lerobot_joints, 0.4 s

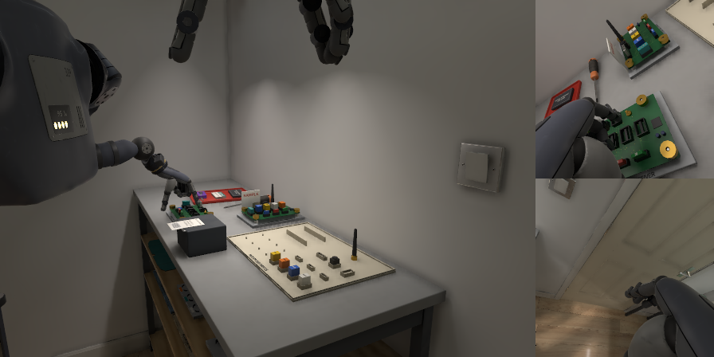R joints 118 73 -77 131 91 -95 58, 400 -270 454, 0 0 -100, 100 0 0, 96, tips 15 -12 123, 21 106 124, 4 106 125, -13 107 122, -28 104 102. L joints -50 20 61 112 57 -56 -10, 175 606 72, 1 1 -100, -86 -51 -2, 71, tips 15 12 123, 15 -105 124, 6 -43 74, -10 -41 65, -21 -40 59. Torso joints 819. Base. Camera 390 -574 414, 6 97 -21, 100 -6 0
{"right_j1.pos": 118.3, "right_j2.pos": 73.4, "right_j3.pos": -77.0, "right_j4.pos": 131.4, "right_j5.pos": 91.2, "right_j6.pos": -95.1, "right_j7.pos": 57.9, "right_grip.pos": 100, "right_thumb_x.pos": 15.0, "right_thumb_y.pos": -12.0, "right_thumb_z.pos": 123.1, "right_index_x.pos": 21.1, "right_index_y.pos": 105.6, "right_index_z.pos": 124.2, "right_middle_x.pos": 4.0, "right_middle_y.pos": 106.3, "right_middle_z.pos": 125.3, "right_ring_x.pos": -12.5, "right_ring_y.pos": 106.7, "right_ring_z.pos": 121.6, "right_little_x.pos": -28.1, "right_little_y.pos": 104.4, "right_little_z.pos": 102.2, "left_j1.pos": -49.9, "left_j2.pos": 20.3, "left_j3.pos": 61.1, "left_j4.pos": 112.2, "left_j5.pos": 57.3, "left_j6.pos": -56.3, "left_j7.pos": -10.0, "left_grip.pos": 74, "left_thumb_x.pos": 14.7, "left_thumb_y.pos": 11.8, "left_thumb_z.pos": 123.1, "left_index_x.pos": 15.3, "left_index_y.pos": -105.4, "left_index_z.pos": 123.7, "left_middle_x.pos": 6.4, "left_middle_y.pos": -43.5, "left_middle_z.pos": 73.9, "left_ring_x.pos": -9.5, "left_ring_y.pos": -40.8, "left_ring_z.pos": 65.4, "left_little_x.pos": -21.4, "left_little_y.pos": -39.6, "left_little_z.pos": 58.6, "t1.pos": 819.4, "forward.pos": 0.0, "left.pos": 0.0, "turn_left.pos": 0.0}

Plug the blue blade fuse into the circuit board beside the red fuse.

{"right_j1.pos": 118.3, "right_j2.pos": 73.3, "right_j3.pos": -77.0, "right_j4.pos": 131.4, "right_j5.pos": 91.2, "right_j6.pos": -95.1, "right_j7.pos": 57.9, "right_grip.pos": 100, "right_thumb_x.pos": 14.9, "right_thumb_y.pos": -12.0, "right_thumb_z.pos": 123.1, "right_index_x.pos": 21.1, "right_index_y.pos": 105.6, "right_index_z.pos": 124.3, "right_middle_x.pos": 3.9, "right_middle_y.pos": 106.3, "right_middle_z.pos": 125.3, "right_ring_x.pos": -12.6, "right_ring_y.pos": 106.7, "right_ring_z.pos": 121.6, "right_little_x.pos": -28.2, "right_little_y.pos": 104.3, "right_little_z.pos": 102.2, "left_j1.pos": -49.7, "left_j2.pos": 23.9, "left_j3.pos": 64.5, "left_j4.pos": 106.0, "left_j5.pos": 70.7, "left_j6.pos": -60.2, "left_j7.pos": -28.9, "left_grip.pos": 41, "left_thumb_x.pos": 15.0, "left_thumb_y.pos": -8.8, "left_thumb_z.pos": 116.1, "left_index_x.pos": 15.8, "left_index_y.pos": -77.3, "left_index_z.pos": 107.3, "left_middle_x.pos": 6.4, "left_middle_y.pos": -43.5, "left_middle_z.pos": 74.0, "left_ring_x.pos": -9.6, "left_ring_y.pos": -40.0, "left_ring_z.pos": 66.1, "left_little_x.pos": -20.6, "left_little_y.pos": -38.9, "left_little_z.pos": 59.9, "t1.pos": 819.3, "forward.pos": 0.0, "left.pos": 0.0, "turn_left.pos": 0.0}
